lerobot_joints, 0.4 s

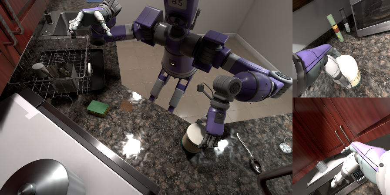R joints 94 53 -17 134 -133 78 -70, 504 -162 398, 62 74 -25, 78 -57 26, 96, tips 15 -12 123, 21 106 124, 4 106 125, -13 107 122. L joints 126 83 -82 128 66 -83 76, 468 328 122, 7 -12 -99, -88 -47 0, 93, tips 16 11 123, 21 -98 125, 4 -97 125, -13 -89 121. Torso joints 391. Camera 826 252 667, -55 -30 -78, -55 83 7
{"right_j1.pos": 94.1, "right_j2.pos": 53.1, "right_j3.pos": -16.7, "right_j4.pos": 134.4, "right_j5.pos": -132.6, "right_j6.pos": 78.3, "right_j7.pos": -69.6, "right_grip.pos": 100, "right_thumb_x.pos": 14.9, "right_thumb_y.pos": -12.0, "right_thumb_z.pos": 123.1, "right_index_x.pos": 21.1, "right_index_y.pos": 105.6, "right_index_z.pos": 124.2, "right_middle_x.pos": 3.9, "right_middle_y.pos": 106.3, "right_middle_z.pos": 125.3, "right_ring_x.pos": -12.5, "right_ring_y.pos": 106.7, "right_ring_z.pos": 121.6, "left_j1.pos": 125.9, "left_j2.pos": 82.8, "left_j3.pos": -82.2, "left_j4.pos": 128.0, "left_j5.pos": 65.8, "left_j6.pos": -83.3, "left_j7.pos": 75.5, "left_grip.pos": 97, "left_thumb_x.pos": 15.8, "left_thumb_y.pos": 10.8, "left_thumb_z.pos": 123.5, "left_index_x.pos": 20.8, "left_index_y.pos": -97.7, "left_index_z.pos": 124.5, "left_middle_x.pos": 4.2, "left_middle_y.pos": -96.8, "left_middle_z.pos": 124.7, "left_ring_x.pos": -13.0, "left_ring_y.pos": -89.2, "left_ring_z.pos": 121.4, "t1.pos": 390.9}

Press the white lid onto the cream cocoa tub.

{"right_j1.pos": 95.6, "right_j2.pos": 56.1, "right_j3.pos": -22.2, "right_j4.pos": 132.9, "right_j5.pos": -128.4, "right_j6.pos": 78.6, "right_j7.pos": -82.5, "right_grip.pos": 100, "right_thumb_x.pos": 14.9, "right_thumb_y.pos": -11.0, "right_thumb_z.pos": 123.1, "right_index_x.pos": 21.1, "right_index_y.pos": 104.6, "right_index_z.pos": 124.2, "right_middle_x.pos": 3.9, "right_middle_y.pos": 105.3, "right_middle_z.pos": 125.3, "right_ring_x.pos": -12.6, "right_ring_y.pos": 105.7, "right_ring_z.pos": 121.6, "left_j1.pos": 125.9, "left_j2.pos": 82.9, "left_j3.pos": -82.1, "left_j4.pos": 127.9, "left_j5.pos": 66.2, "left_j6.pos": -83.2, "left_j7.pos": 75.5, "left_grip.pos": 100, "left_thumb_x.pos": 16.0, "left_thumb_y.pos": 13.9, "left_thumb_z.pos": 121.8, "left_index_x.pos": 21.0, "left_index_y.pos": -100.9, "left_index_z.pos": 124.3, "left_middle_x.pos": 4.2, "left_middle_y.pos": -99.9, "left_middle_z.pos": 124.6, "left_ring_x.pos": -13.2, "left_ring_y.pos": -92.4, "left_ring_z.pos": 121.4, "t1.pos": 390.9}
